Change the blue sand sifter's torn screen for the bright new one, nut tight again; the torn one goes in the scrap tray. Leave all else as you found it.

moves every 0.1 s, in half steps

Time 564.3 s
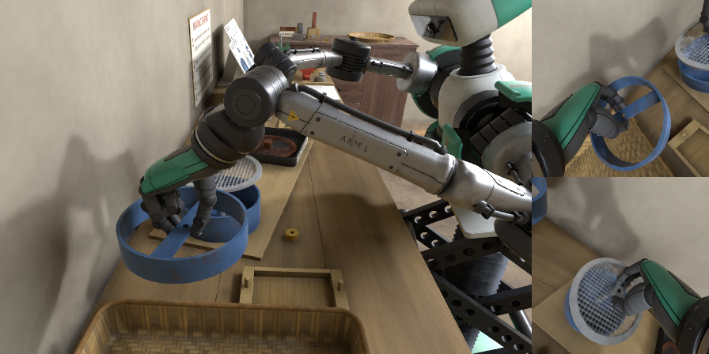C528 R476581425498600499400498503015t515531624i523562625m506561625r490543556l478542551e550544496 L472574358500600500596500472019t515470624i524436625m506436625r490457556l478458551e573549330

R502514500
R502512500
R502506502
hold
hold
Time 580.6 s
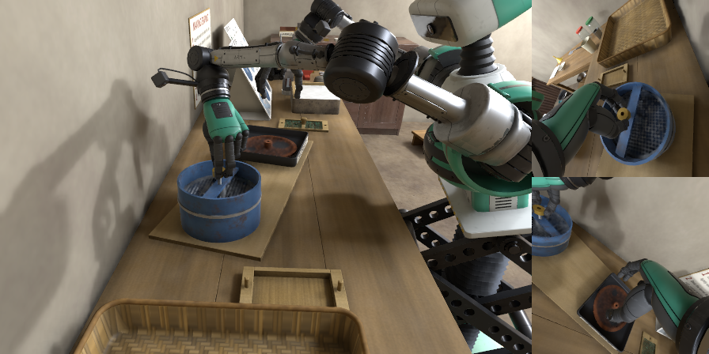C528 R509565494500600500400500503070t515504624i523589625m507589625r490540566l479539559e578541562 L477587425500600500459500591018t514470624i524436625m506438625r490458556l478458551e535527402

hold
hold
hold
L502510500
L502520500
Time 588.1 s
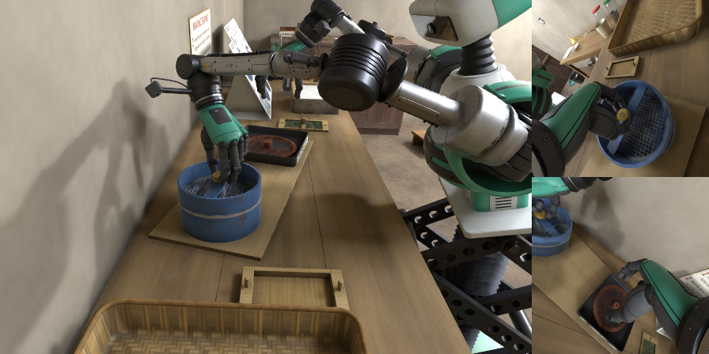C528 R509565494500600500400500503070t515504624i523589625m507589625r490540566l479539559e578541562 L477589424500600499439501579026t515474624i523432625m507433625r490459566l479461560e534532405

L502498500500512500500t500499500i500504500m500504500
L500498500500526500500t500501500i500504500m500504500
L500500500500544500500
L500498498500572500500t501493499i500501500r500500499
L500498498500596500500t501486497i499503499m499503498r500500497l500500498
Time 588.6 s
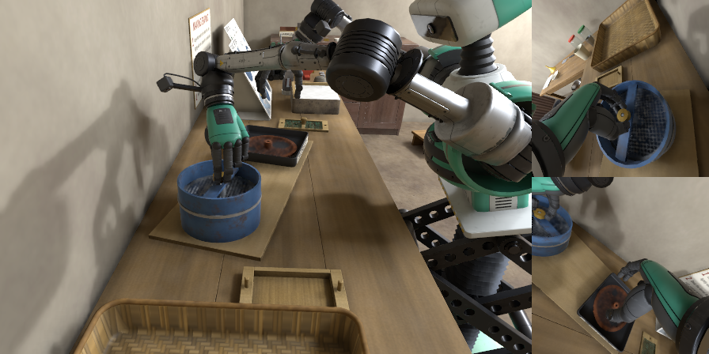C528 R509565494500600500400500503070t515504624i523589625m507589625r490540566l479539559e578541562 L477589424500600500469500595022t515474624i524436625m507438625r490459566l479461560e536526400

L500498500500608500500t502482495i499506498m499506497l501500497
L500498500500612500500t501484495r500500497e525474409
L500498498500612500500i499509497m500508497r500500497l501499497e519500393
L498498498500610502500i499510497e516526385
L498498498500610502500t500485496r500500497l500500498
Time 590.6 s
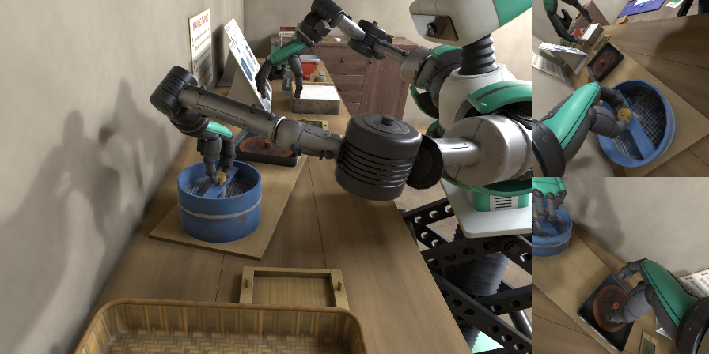C528 R509565494500600500400500503070t515504624i523589625m507589625r490540566l479539559e578541562 L476589425499600500449500414018t516470624i524436626m506439625r489457556l478458551e536550367

L504500504498606498500
L504498502498582498500
L504500502496554498500e488490578
L504500502496528498500
hold
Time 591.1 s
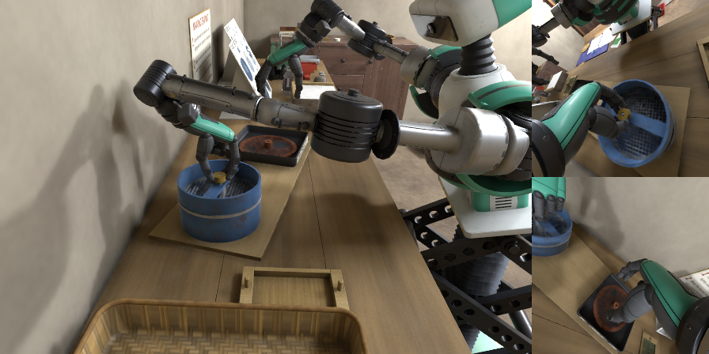C528 R509565494500600500400500503070t515504624i523589625m507589625r490540566l479539559e577541562 L476589425499600501412500452018t516470624i524436626m506439625r489457556l478458551e529548389

hold
L502498500498498500500t499486496m500505498
L502498500498494500500t500494498i499504499m500502499
L500498500500486500500t501500500i500499500m500499500
L500498500500472500500t501501500
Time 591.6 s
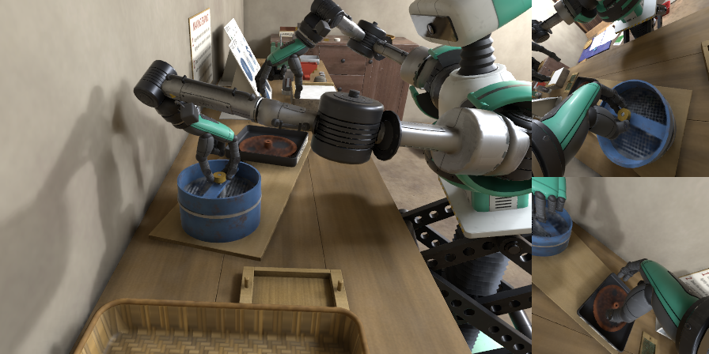C528 R509565494500600500400500503070t515504624i523589625m507589625r490540566l479539559e577541562 L476589425500600500416500446020t515472624i524435626m506438625r489457556l478458551e530548388

L500498500500438500500t500501500i500498500m500498500e518494419
L498500498500404500500t500502500i500497500m500498500
L500498496502388500500t500503500i500496500m500496500
L502496496504386500500t501503500e558492377
L502496498504386502500t501502500m500496500r500501502l500501501
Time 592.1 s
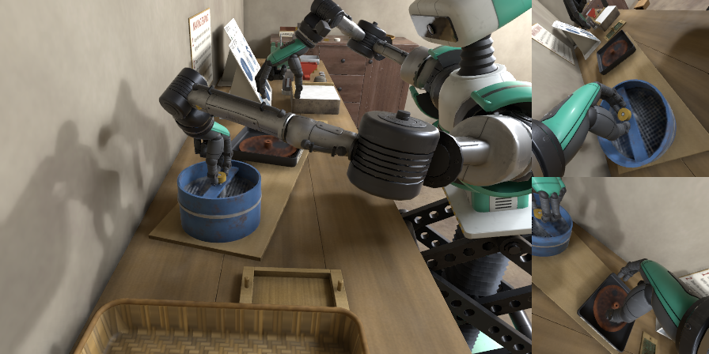C528 R509565493500600500400500503070t515504624i523589625m507589625r490540566l479539559e577541562 L476589425500600499478499402027t515475624i524432625m506435625r489457556l478458551e539546362

L500498498502386502500r500500504l500501502
L500498500502392502500m500497500r500501504l501502505e553478437
L502498500504400500500r500501507l501501503
L502498498502404500500t499500500l501502505
L502498498502406502500r500501504l501501504
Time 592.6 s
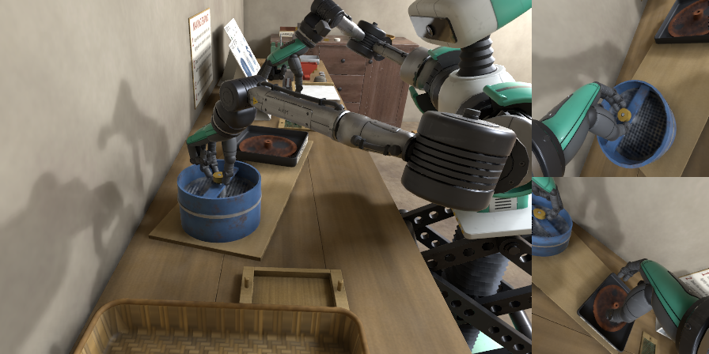C528 R509565493500600500400500503070t515504624i523589625m507589625r490540566l479539559e577542562 L476589424501600500574499432030t515476624i524431626m506431625r490459564l478461557e551541347

L502498500500406502500r500500502e506464508
L502500500500402500500e489474521
L500498500500396500500r500500501l500500501
L500502500498390500500
L500500500498388500500e458462578
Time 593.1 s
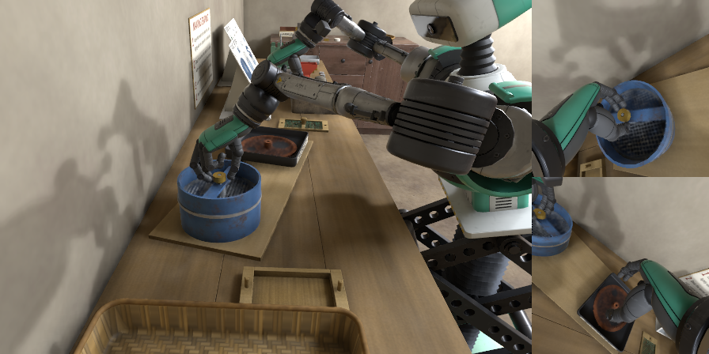C528 R509565493500600500400500503070t515504624i523589625m507589625r490540566l479539559e577541562 L477590424501600501598499519030t515476624i524431626m506431625r490459566l479461559e548534354

L500500500498386500500
L502498500498386500500e457472602
L504500500498386500500e463478604
L502498500498386498500
L502500500498384498500e469510599
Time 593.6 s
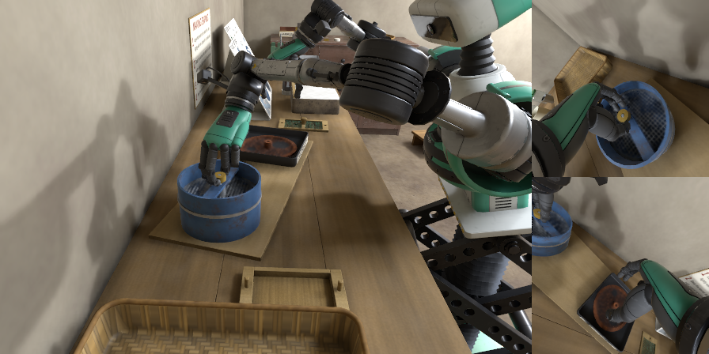C528 R509565494500600500400500503070t515504624i523589625m507589625r490540566l479539559e577541562 L477589424499600501534499594030t515476624i524431626m506431625r490459566l479461559e537528378

L504502502498384498500e475516595
L504502502498386498500e483514593
L504500502500392498500e489510592
R502500500 L502498502500412498500e498508576
Re502498502 L500496502500440500500e503500556
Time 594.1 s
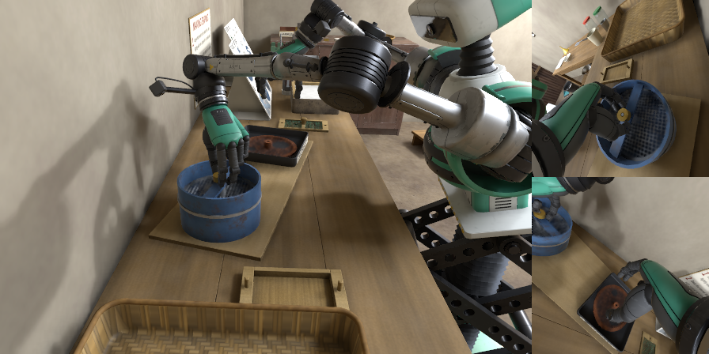C528 R509565494500600500400500503070t515504624i523589625m507589625r490540566l479539559e577541562 L477590424500600499449501586030t515476624i524431626m506431625r490459566l479461559e533532401

L500496500502470500500
L500500500502490500500
hold
hold
L502500500500502500500t500498500i500503500m500502501
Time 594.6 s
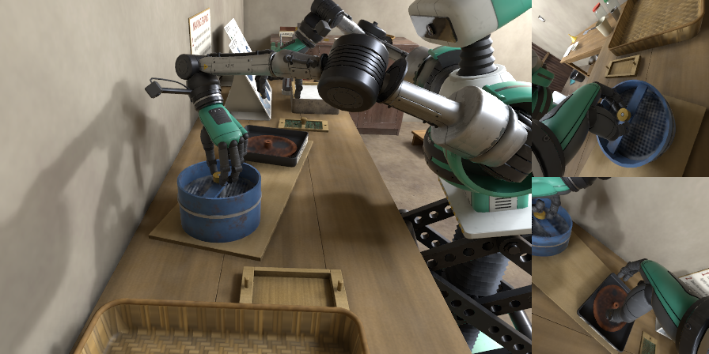C528 R509565494500600500400500503070t515504624i523589625m507589625r490540566l479539559e578541562 L477590425500600500438500578030t515476624i524431626m506431625r490459566l479461559e533532405

L502500500500504500500t500495500i500506500m500504500
L500498500500508500500m500504500
L500498500500512500500t500496500i500505500m500505500
L500500498498526500500t501500500i500501500m501500500
L500500498498544500500t501494498i499504498m500502499r500500499l500500499
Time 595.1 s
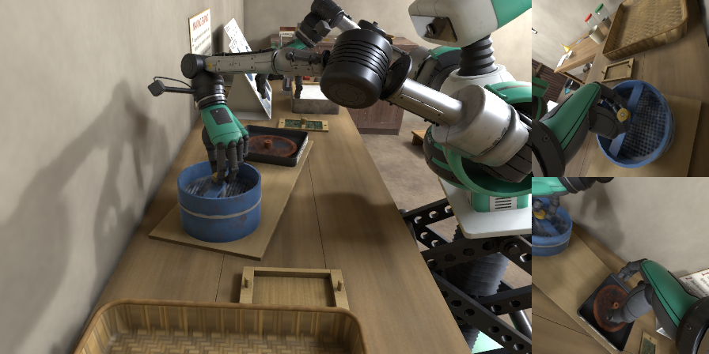C528 R509565494500600500400500503070t515504624i523589625m507589625r490540566l479539559e578541562 L477590424500600500447500585021t515472624i524436626m506436625r490459566l479461559e534530403

L500498500500574500500t501487497i498507498m500504498r500500497l501500497
L500498498500598500500t501483495i498509497m499506497
L502498498500608500500t500485496r500500497
L502498498500610500500t500484495i499511497m500506498r500500497l501499498e522474411
L500498498500610500500l501499498e517502393
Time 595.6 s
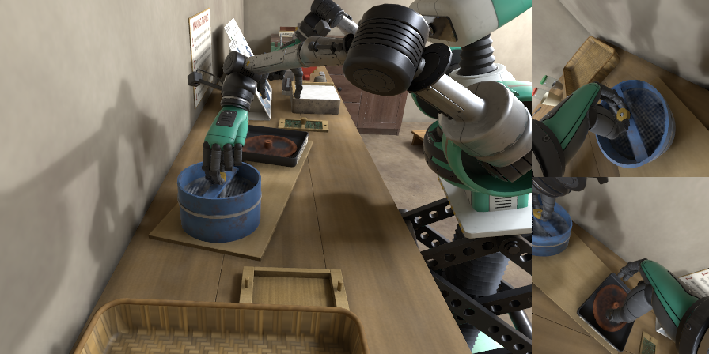C528 R509565494500600500400500503070t515504624i523589625m507589625r490540566l479539559e578541562 L477590424501600500538500592018t516470624i524436626m506437624r490459562l479460556e540520388

L500498498500610502500r500500497l500500498e516526385
L498498498500610502500r500500497l500500498
L498498498500610500500
L498498498500610500500r500499497l500499498
L498498498500610500500e540536412
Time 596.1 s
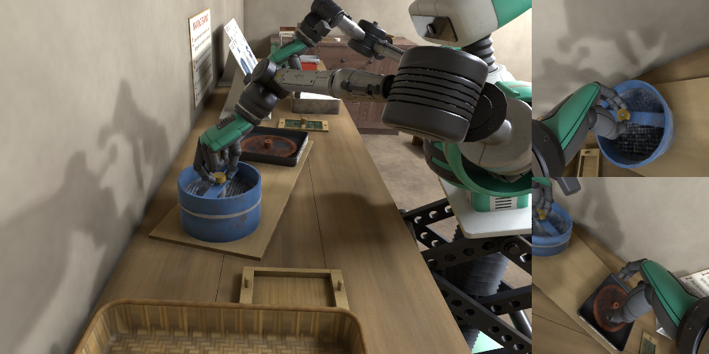C528 R509565494500600500400500503070t515504624i523589625m507589625r490540566l479539559e578541562 L477590424501600499599499516018t515471624i524437626m506437624r490459558l479460552e547527360

L498498498502606500500
L498498498502602500500r500499499l500499499
L498498498502598500500
L496498500502594500500
L496496500502594500500i498510497r500499499
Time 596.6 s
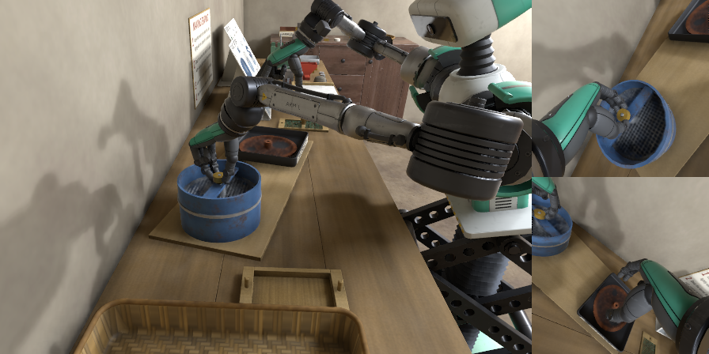C528 R509565494500600500400500503070t515504624i523589625m507589625r490540566l479539559e578541562 L476590425500600499573499431018t515471624i524437626m506438624r490458557l478459551e552538347

L496496500502596500500
L496498500502600498500e459562528
L498498500502604498500
L498500500502608498500
L498498502500612498500e441506593
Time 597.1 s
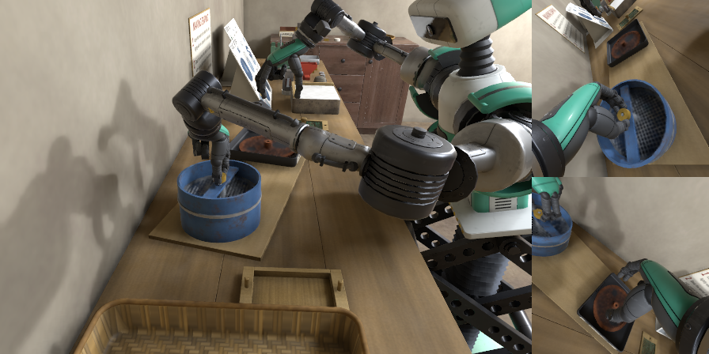C528 R509565494500600500400500503070t515504624i523589625m507589625r490540566l479539559e578541562 L476590425499600499497499400018t516471624i524437626m506438624r490457556l478459551e542550356

L500498502500612498500
L500500502498612498500e448494628
L500500502498604496500
L502498502498580496500
L502500502498552498500t498485495e488490576
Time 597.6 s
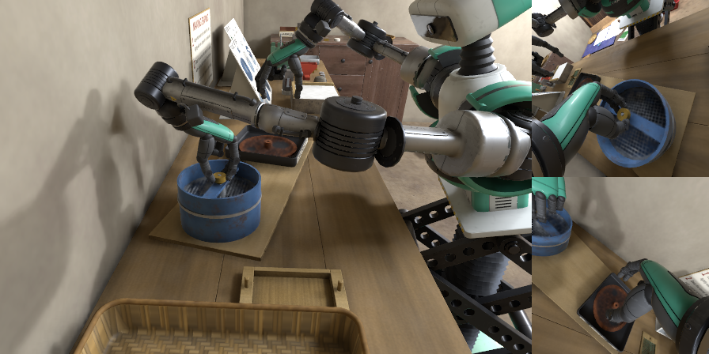C528 R509565494500600500400500503070t515504624i523589625m507589625r490540566l479539559e578541562 L476590425500600500416500446018t516470624i524436626m506438624r490457556l478459551e530549385

L502498502498526500500
hold
hold
L500498500500498498500t499486496i498510497m500504499
L500498500500494498500t500494499i499505499m500502500
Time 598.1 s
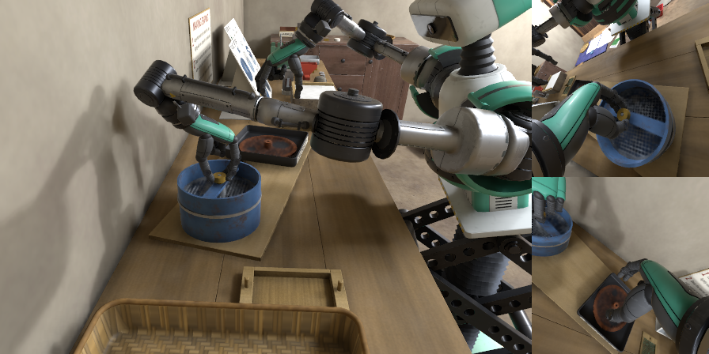C528 R509565494500600500400500503070t515504624i523589625m507589625r490540566l479539559e578541562 L476590425500600500412500452018t515470624i524436626m506437625r490457556l478459551e529548389

L502498500500484498500t500501500i500499500m500500499
L500498500500470500500t500501500m500499500
L498500500500436500500t500501500i500498500m500498500e516496421
L498498498500404500500t500502500i500498500m500497500
L502498496502388498500t500503500i500497500m500497500e548494370
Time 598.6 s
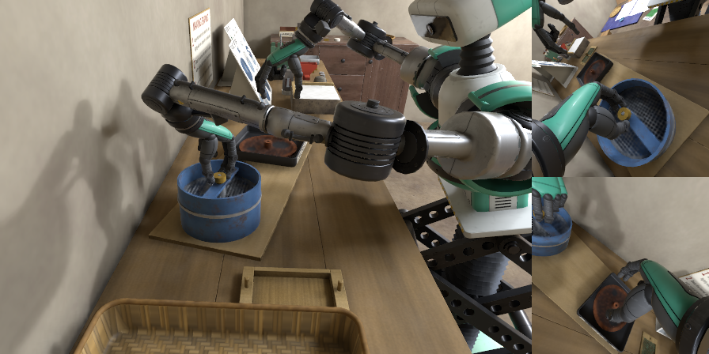C528 R509565494500600500400500503070t515504624i523589625m507589625r490540566l479539559e578541562 L476590425499600498441498419023t515473624i524434626m507435625r490457556l478459551e533547374

L502498496504386500500i500497500
L502498498504384500500
L502498500504386500500m500499500r500501504l500501503e562482415
L502498500504392500500m500498500
L502498498502400500500i500500499r500503505l501503504
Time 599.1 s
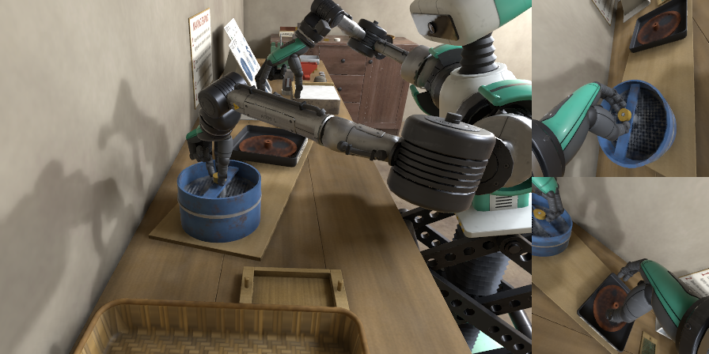C528 R509565494500600500400500503070t515504624i523589625m507589625r490540566l479539559e578540562 L476589424500600499546499411029t515475624i524431626m507432625r490458560l478460554e548543350

L502502498502404500500r500501505l501501504
L500500500502404500500r500501505l500500503e518468493
L500500500502404500500m500499501r500499503l500500503
L500500500500400500500r500500502e491474520
L500498498498396500500l500500502
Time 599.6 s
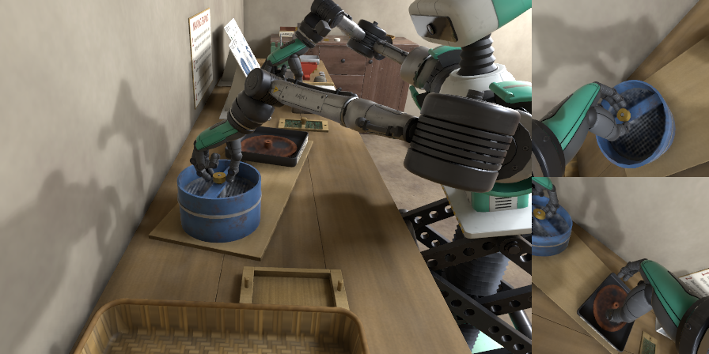C528 R509565494500600500400500503070t515504624i523589625m507589625r490540566l479539559e578541562 L477590424501600501595499470029t515475624i524431625m507431625r490459565l478461558e551536348

L502500498498392500500r500500501
L500500500498388500500
L500500500498384500500e453468594
L502500500498384500500l501500500
L502500500498384500500e463476608
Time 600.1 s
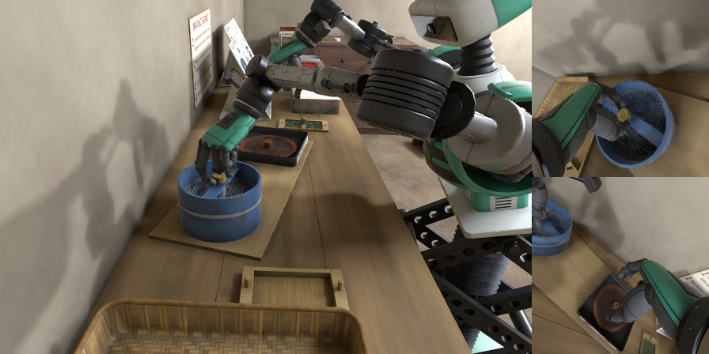C528 R509565494500600500400500503070t515504624i523589625m507589625r490540566l479539559e578541562 L477590424500600501569499572029t515475624i524431625m507430625r490459566l479461559e541530368

L502500500498384498500
L502498502498384498500
L502502502500386496500e473520593
L502502502500386496500e485512593
L502500500498390498500e493510592
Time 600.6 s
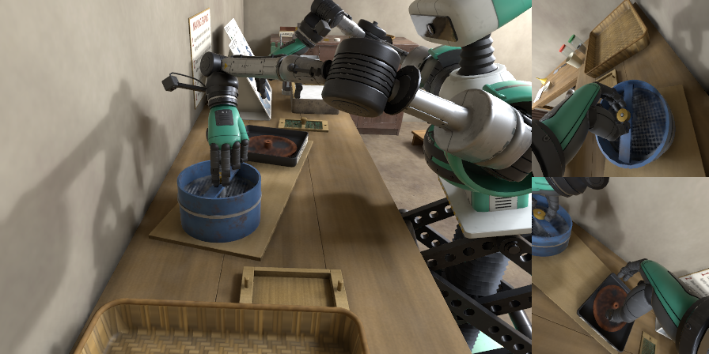C528 R509565494500600500400500503070t515504624i523589625m507589625r490540566l479539559e578541562 L477590424500600500471500596029t515475624i524431625m507430625r490459566l479461559e534531393

Re500498500 L502500502498412500500e498506576
L502496502500440500500e505500554
L502496500502470500500
L500496500502490500500
hold
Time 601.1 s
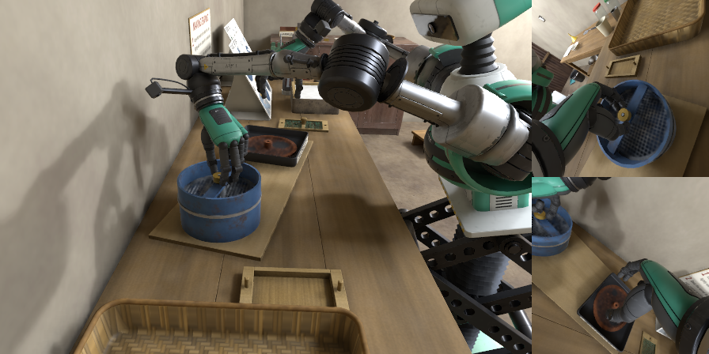C528 R509565494500600500400500503070t515504624i523589625m507589625r490540566l479539559e578540562 L477590425500600500437500578029t515475624i524431625m507430625r490459566l479461559e533532404

hold
L500500500500502500500t500498500i500502500m500503500
L500500500500504500500t500496500i500504500m500505500
L502500500500508500500m500506500
L502500498498512500500t500496500i499504500m500505500
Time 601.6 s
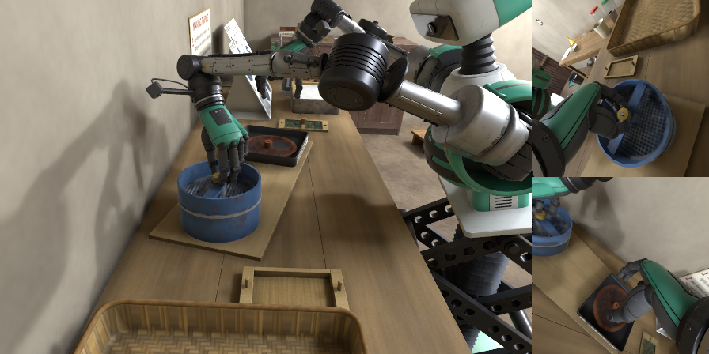C528 R509565494500600500400500503070t515504624i523589625m507589625r490540566l479539559e578540562 L477590425500600500441500581022t515472624i524434625m507436626r490459566l479461559e534531404

L500498498498526500500t500501500i499504500
L500498500500544500500t500496499i499501500m500501499
L500498500500574500500t501491498i500503499m500503498r500500497l500500498
L500498498500598500500t501488497i499505498m499504498
L500498498500608502500t501488497m499505498l501500497
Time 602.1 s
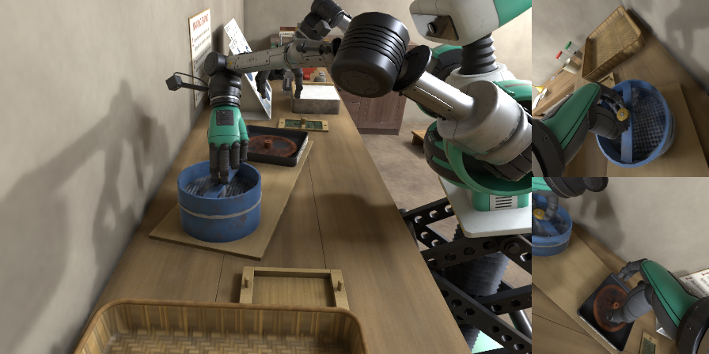C528 R509565494500600500400500503070t515504624i523589625m507589625r490540566l479539559e578540562 L477590424501600500489500599019t515471624i524435625m506438625r490459564l479461558e537523397

L500498498500610500500t501487496i499506498m500505498r500500497e524474411
L500498498500610500500t501485496i499507498m500506498l501500498e517502397
L500498498500610500500r500500497l500500498e518524385
L498496498500610502500t501485496i499509498m500507498r500500497l500500498
L498498498500610502500m500507497l500500498
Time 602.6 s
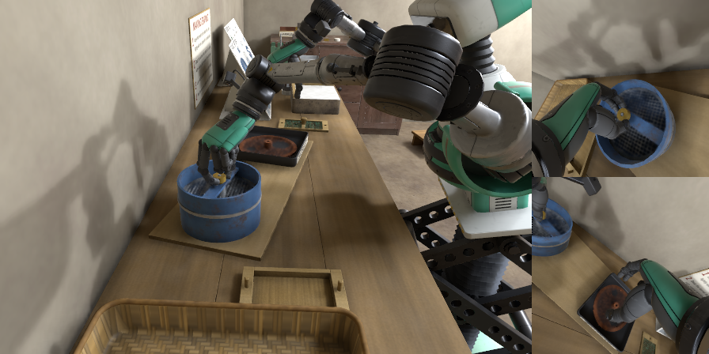C528 R509565493500600500400500503070t515504624i523589625m507589625r490540566l479539559e578541562 L477590424500600500584500554018t515470624i523436625m506438625r491460560l479460554e543524370

L498498500500610502500t501484495r499499497l500499498
L498498500500610500500
L498498500500606500500e536540428
L498498500500602500500r500499498l500499498
L500498500500598500500
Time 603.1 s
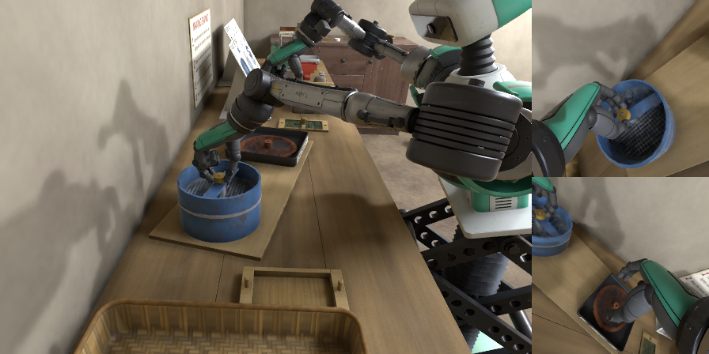C528 R509565493500600500400500503070t515504624i523589625m507589625r490540566l479539559e578541562 L476590424501600499592499460018t515470624i523436625m506439625r490459557l478459552e552534349

L500498500500594500500
L498498502502594500500r500498499e488546493
L498498502502598500500
L500498502500602500500e459560528
L500498502500606498500
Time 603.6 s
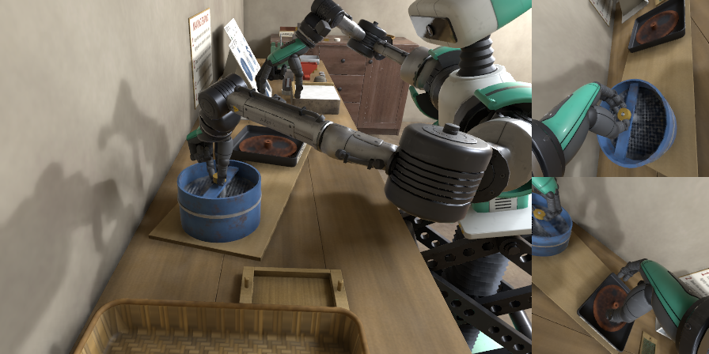C528 R509565494500600500400500503070t515504624i523589625m507589625r490540566l479539559e578541562 L476590424499600499536499407018t516470624i523436625m506439625r490457555l478459551e547546349

L500500502500610496500
L502498502500612498500e439508593
L504498502500612498500t499485495i499510497m500505498
L504500502498612498500e446492627
L504500502498606498500
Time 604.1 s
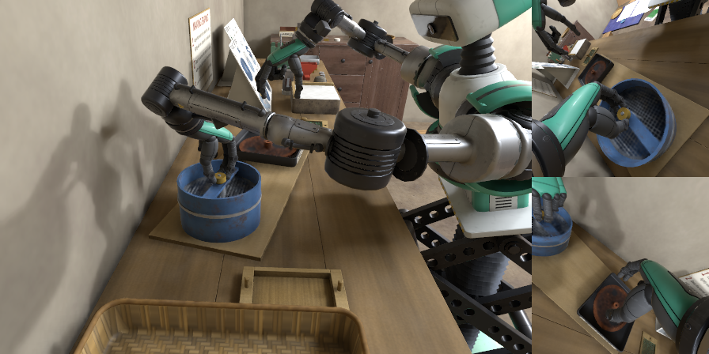C528 R509565494500600500400500503070t515504624i523589625m507589625r490540566l479539559e578541562 L476590425499600501433500426018t515469624i524435625m506438625r490457555l478459551e533550373

L504498502496582498500
L504498502496554498500e490488578
L504498500496528498500
hold
hold
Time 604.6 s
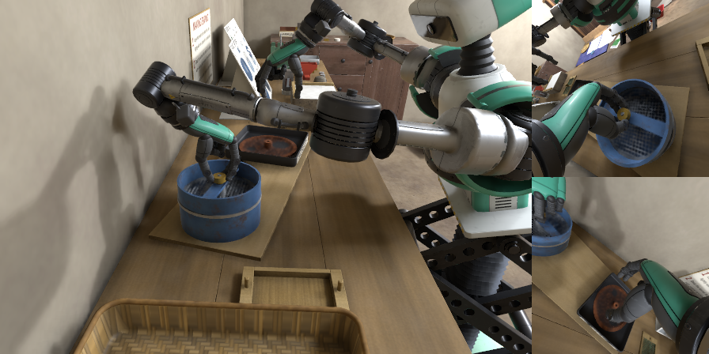C528 R509565494500600500400500503070t515504624i523589625m507589625r490540566l479539559e578541562 L476590425500600500412500452018t514470624i524436625m506438625r490457555l478459551e529548390

L502498500500498500500t501487496i499508497
L502498500500494500500t500494499i499504499m500503499
L502498500500486500500t500501500i500499500m500499500
L500498500500472500500
L500498498500438500500t501501500i500498500m500498500e516496419
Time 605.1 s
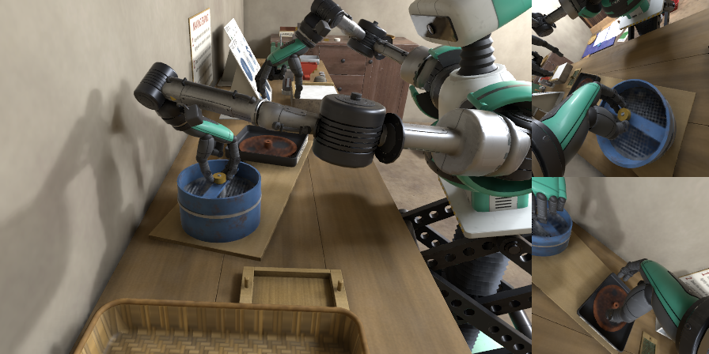C528 R509565494500600500400500503070t515504624i523589625m507589625r490540566l479539559e578541562 L476590425500600500421500438021t513472624i524435625m506437625r490457555l478459551e530548386

L498498498500406500500t501501500i500497500m500498500
L500498496502390500500t501503500i500496500m500496500e551490368
L502498496502386502500
L502496498502384500500m500497500r500501501l500500501
L502496500504386500500m500498500r500502504l500501503
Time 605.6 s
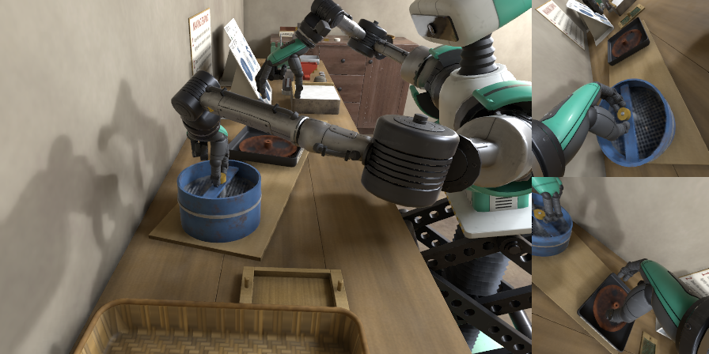C528 R509565493500600500400500503070t515504624i523589625m507589625r490540566l479539559e578541562 L476590424501600499510498400028t514475624i524431625m506433625r490457556l478459551e542546357

L502498500504394502500m500498500l501503504e555478435
L502500498502400502500r500502506l501502505
L502498498502404502500r500500504l500501503
L502498500502406502500t501501500r500500503l500500502
L502498500500404502500r500500502l500500502
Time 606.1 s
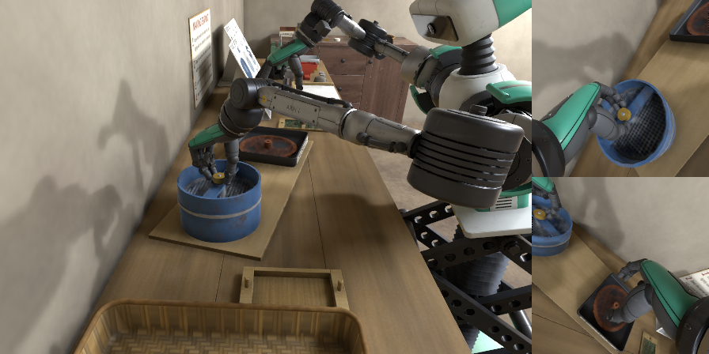C528 R509565494500600500400500503070t515504624i523589625m507589625r490540566l479539559e578541562 L476590424501600500579500439029t514475624i524430625m506431625r490459562l478461556e552540346

L502500500500400500500r500500502
L500500500500396500500l501500502
L500498502498392500500r500500502
L500498502498388500500l500500502
L500500502498386500500l500500501e453470592
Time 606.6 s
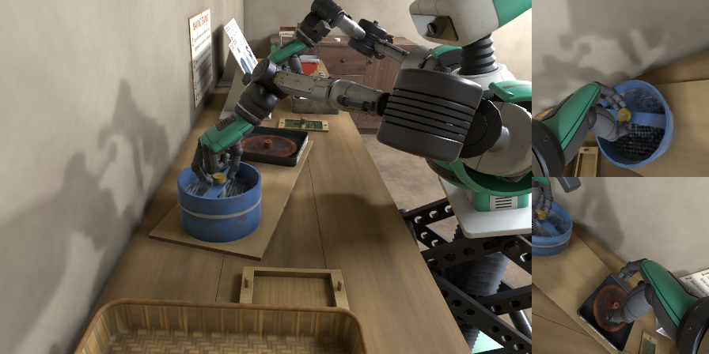C528 R509565494500600500400500503070t515504624i523589625m507589625r490540566l479539559e578541562 L477590424501600501592499539030t515476624i524430625m506431625r490459565l479461559e545532358

L502500500498386500500r500501501e457472602
L502498500496386500500e461480608
L502498502498386500500
L502498502498386498500e467512598
L504502500498386498500e475512597
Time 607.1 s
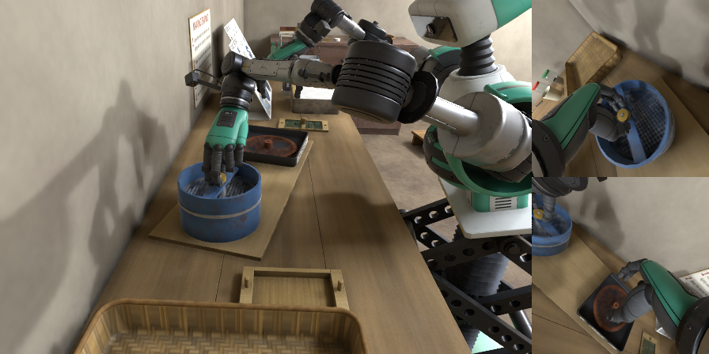C528 R509564494500600500400500503070t515504624i523589625m507589625r490540566l479539559e578541562 L477590424500600501513499599030t515476624i524430625m506431625r490460566l479461560e535530383

L502500502498386498500e485512593
Re500498500 L502500502500390498500e490512590
Re502496500 L502498502500412500500e498504574
Re500498500 L500498502500440500500e503500556
L500496500500470500500
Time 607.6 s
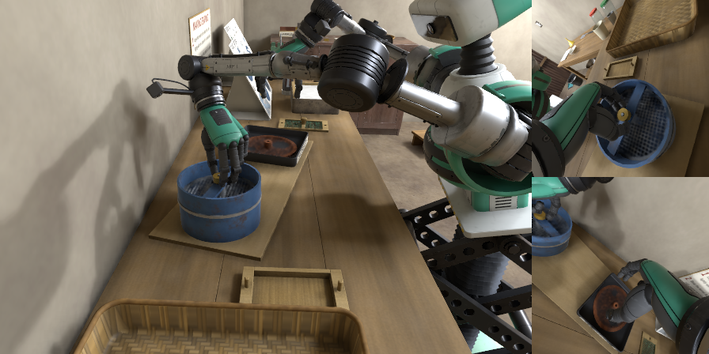C528 R509565494500600500400500503070t515504624i523589625m507589625r490540566l479539559e578540562 L477590425500600500439500579030t515476624i524430625m506431625r490460566l479461560e533532403

L500500500500490500500
hold
hold
L502498500500502500500t500498500i500502500m500502500
L502498500500504500500t500496500i500505500m500504500
